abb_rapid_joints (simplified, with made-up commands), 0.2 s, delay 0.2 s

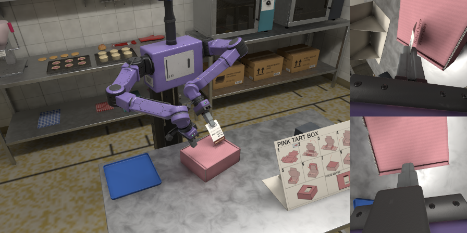R joints 85 49 89 85 -49 -90 -36, 561 -201 1010, -3 34 -94, 99 10 0, 0. L joints 107 3 63 107 -95 -96 -122, 490 -41 1024, 71 10 -70, -70 -6 -72, 0. Torso joints 839. Base. Camera 1444 -768 1838, -74 40 -54, 51 86 -7
T_ROB_R: MoveAbsJ [84.9,49.0,89.3,85.1,-48.6,-89.7,-36.3], v10, fine, tool0;
T_ROB_R: g_MoveTo 0.0;
T_ROB_L: MoveAbsJ [107.3,2.9,63.1,107.2,-95.2,-95.7,-121.7], v10, fine, tool0;
T_ROB_L: g_MoveTo 0.2;
Set_torso [839.3];
Set_base [0.0,0.0,0.0];

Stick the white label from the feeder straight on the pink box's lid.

T_ROB_R: MoveAbsJ [85.0,48.4,89.2,85.4,-49.0,-89.4,-35.5], v20, fine, tool0;
T_ROB_L: MoveAbsJ [91.7,-20.9,52.0,85.1,-111.7,-118.5,-98.1], v500, fine, tool0;
T_ROB_L: g_MoveTo 0.0;
Set_base [-0.2,0.0,0.0];
